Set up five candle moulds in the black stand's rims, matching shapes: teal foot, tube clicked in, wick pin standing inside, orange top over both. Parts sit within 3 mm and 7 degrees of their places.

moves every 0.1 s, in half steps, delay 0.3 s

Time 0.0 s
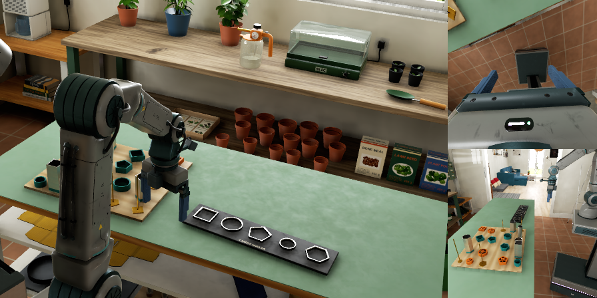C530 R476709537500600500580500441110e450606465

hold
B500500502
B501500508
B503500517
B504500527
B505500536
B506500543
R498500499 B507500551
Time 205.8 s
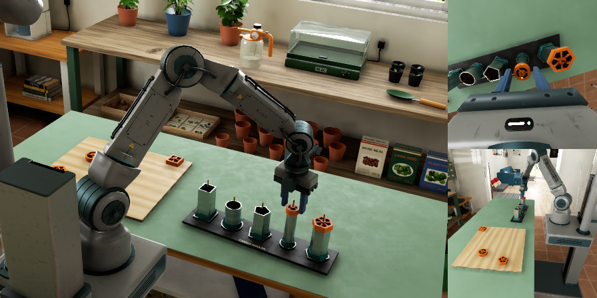C530 R562725573506599508581500441046e481623564

R409480539497502501500
R400496544
R396508544499502502500
R396514544499502502500
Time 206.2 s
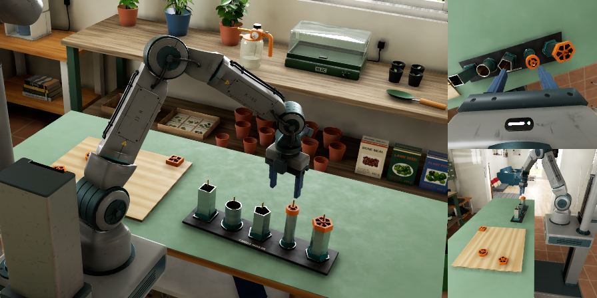C530 R551714577507599508580499440067e468615561

R395518546499502502500e446482485
R395518546498502504500
R395516546497504503500
R396516544
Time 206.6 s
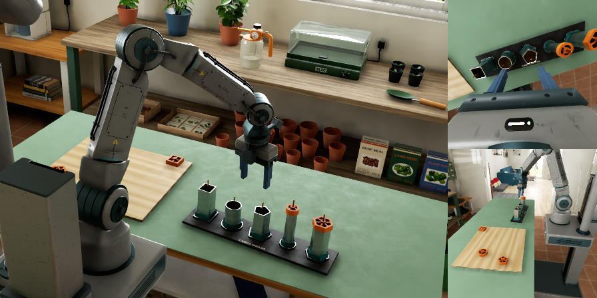C530 R530716587506600507579499439067e455610556

R395518546499502502500
R395518546499502502500
R395516546499502502500
R396516544499502502500
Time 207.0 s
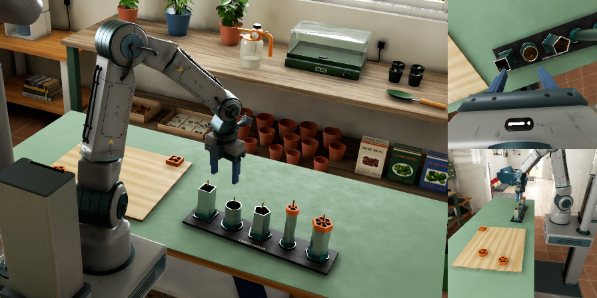C530 R509719596505600505578499437067e447608552

R396516544499502502500
R396518544499504502500
R395518546
R395518546499502502500
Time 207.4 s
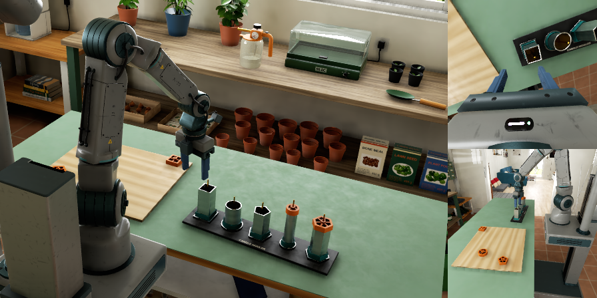C530 R487723605505600505576499436067e442607550

R396516544498502504500
R396516544
R397518547499502502500
R397518547499502502500e456514534
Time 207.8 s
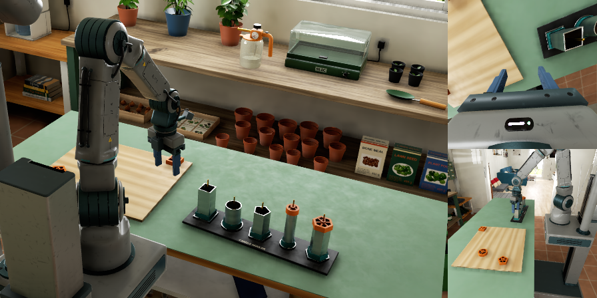C530 R465727614504600504575499434067e437608554

R395518546499504502500
R395516546
R396516544499502502500
R398518545499502502500
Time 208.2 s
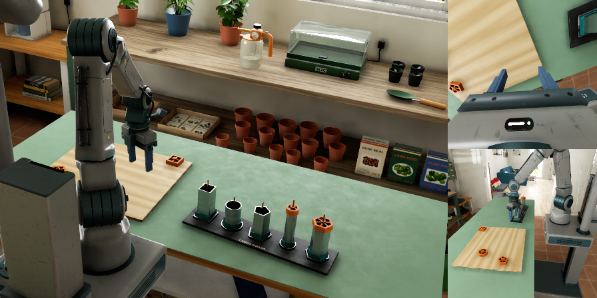C530 R444730624503600502574499433067e428611561

R395518546
R395518546501502503500
R395518546500504504500
R398516545
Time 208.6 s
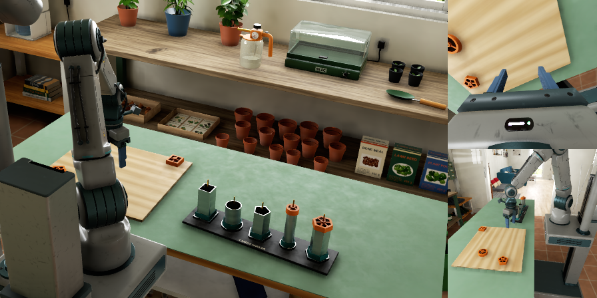C530 R423734633503600502573499431067e418616569

R397516547499502502500
R395518546499502502500e440544532
R398522545
R404526541499502502500
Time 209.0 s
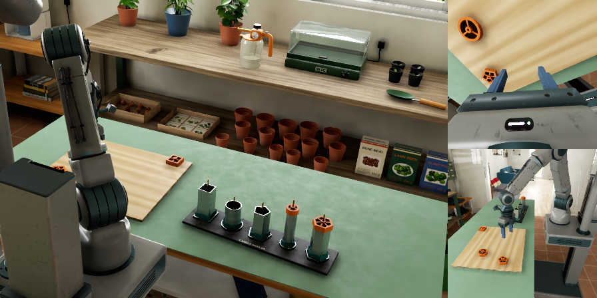C530 R401737642501600501571500430067e408623576

R426538533
R450550523
R474548511
R491538505
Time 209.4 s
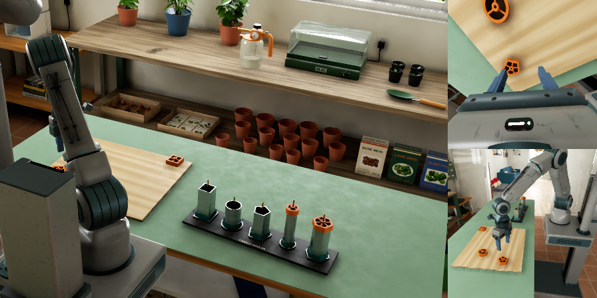C530 R381742651500600500570500429067e397633582

R500522500
hold
hold
hold
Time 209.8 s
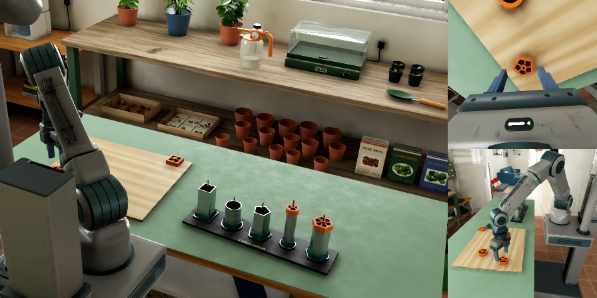C530 R376751653500600500570500429067e394638586

R501512498
R499524497501500503500
R500532496
R499530497
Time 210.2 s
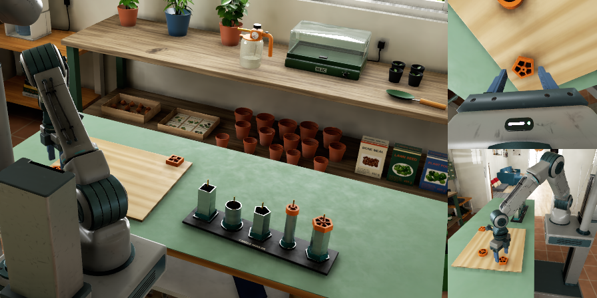C530 R376752653500600501570501429067e394638586

R500526500
R500520500
R500510500
R500502500500500500460
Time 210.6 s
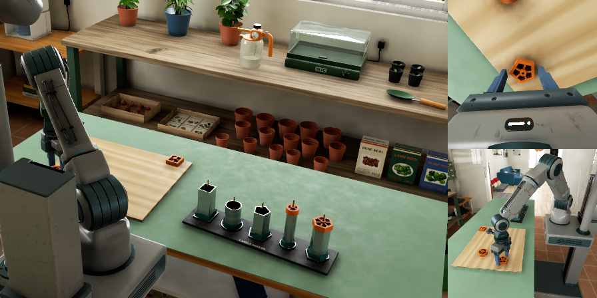C530 R375759652499600501570501429067e393641589

R500498500500500500460
R500498500500500500460
R500498500500500500490
R500498500500500500490
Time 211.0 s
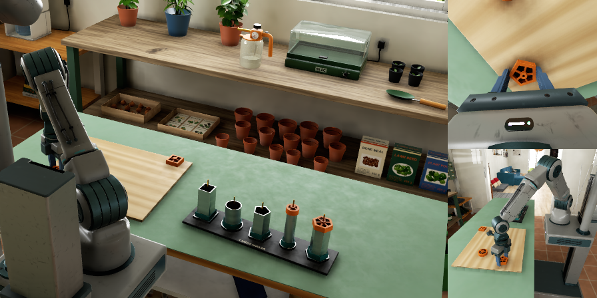C530 R375760652499600501570501429054e393642589

R500500500500500500490
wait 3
R503480499
R505460498
R516434493
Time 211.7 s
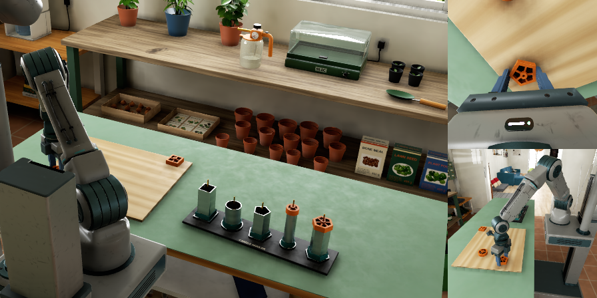C530 R375760652499600501570501429054e393642589

R529422488
R552418478
R574428467
R591444461
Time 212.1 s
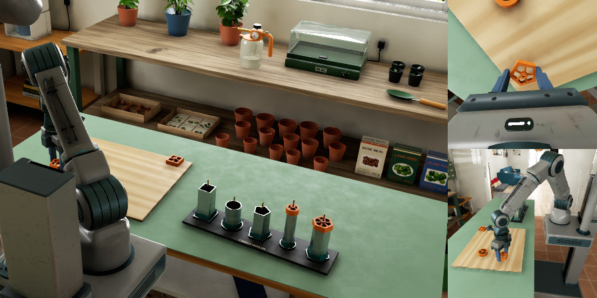C530 R378748651499600501570502429054e396634584

R601458459
R604472456
R605480454
R607482455
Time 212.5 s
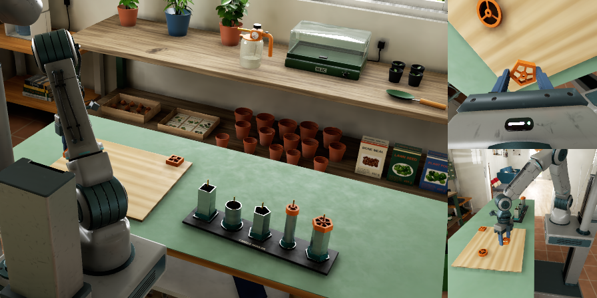C530 R395736644499600501570502429054e408623575

R607482455
R607484455
R605484454e541478467
R605484454
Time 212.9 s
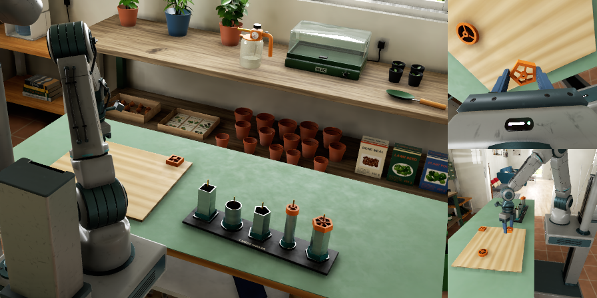C530 R417732635499600501570502429054e419615568

R604484456
R606484457
R606484457
R605484454
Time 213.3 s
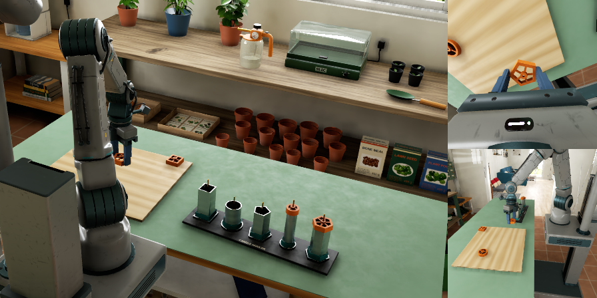C530 R439729626499600501570502429054e428611561

R607484455
R607484455498500499500
R606484457
R606484457
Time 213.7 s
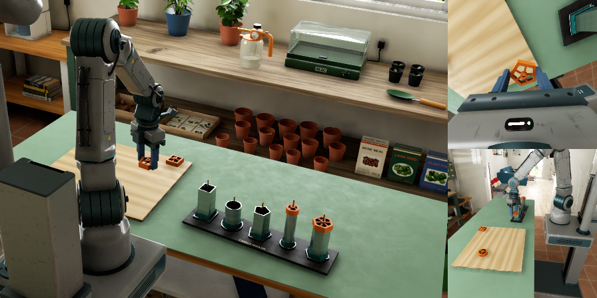C530 R461726617499600501570502429054e436608555

R607484455
R607484455
R606484457
R606484457
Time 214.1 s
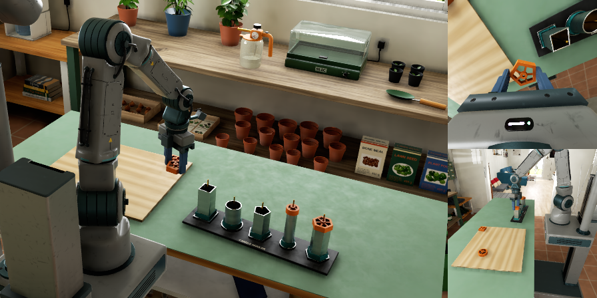C530 R482722608499600501570501429054e442608553

R607484455e526508521
R607486455
R606486457
R606488457
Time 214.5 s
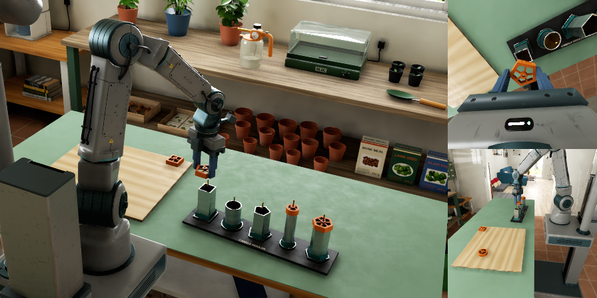C530 R504719598499600501570501429054e448609555

R605492454
R599506458
R590522463499500497500
R570544472
